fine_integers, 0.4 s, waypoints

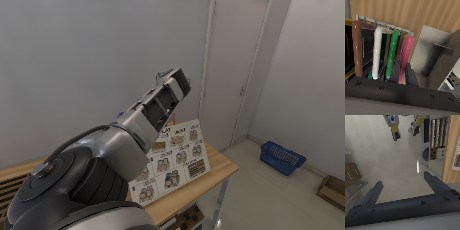R 323 -109 405, 0 0 -100, 0 100 0, 110. L 414 626 272, 0 -1 -100, -9 -100 1, 15. Base. Head 55 25. Camera 93 76 564, 52 74 -42, 82 -57 0
32344,-10890,40461,1,31410,35,11000,41388,62588,27155,31300,-1468,-8,1491,0,0,0,9611,4361

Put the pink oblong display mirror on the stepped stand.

32348,-10909,40457,3,31411,35,11000,41366,62401,24214,31423,-1471,-50,0,2,-3,-1,9604,4361
